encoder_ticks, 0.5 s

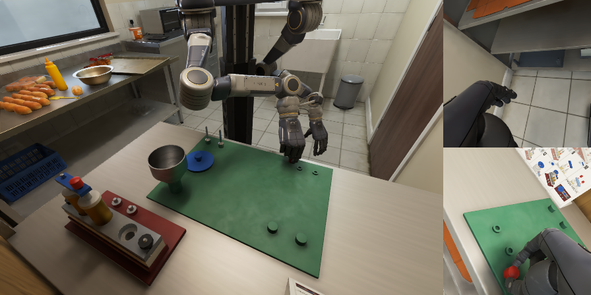R joints 11 68 -104 95 30 -88 105, 455 6 847, 0 0 -100, 98 -21 0, 7, tips 15 32 124, 16 61 125, 7 45 63, -10 42 56, -22 41 51. L joints 17 -34 14 101 26 -48 -42, 217 285 653, -21 0 -98, -98 0 21, 96, tips 15 12 123, 21 -106 124, 4 -106 125, -13 -107 122, -28 -104 102. Torso joints 590. Base. Camera 898 -341 1321, -76 17 -63, 26 96 -6
2170,2823,870,3126,2393,1045,3246,7,15,32,124,16,61,125,7,45,63,-10,42,56,-22,41,51,2246,1656,2206,3201,2345,1507,1574,96,15,12,123,21,-106,124,4,-106,125,-13,-107,122,-28,-104,102,590,0,0,2048

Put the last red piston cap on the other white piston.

2213,2914,956,3219,2488,966,3198,0,17,45,121,17,49,121,7,45,63,-10,43,56,-21,41,51,2246,1656,2206,3199,2345,1509,1574,96,15,12,123,21,-106,124,4,-106,125,-13,-107,122,-28,-104,102,591,0,0,2048
